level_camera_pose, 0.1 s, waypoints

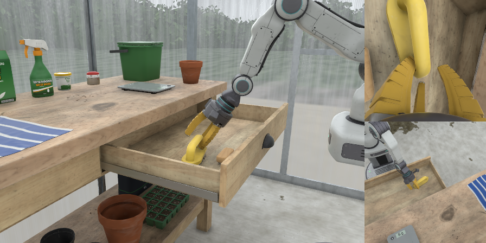R 50 355 973, -58 81 8, -81 -59 7, 54. Camera 411, 0 28 96, 100 -1 0
R513589493442581508419441507054

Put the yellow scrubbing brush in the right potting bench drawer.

R514589493442581508419441508054
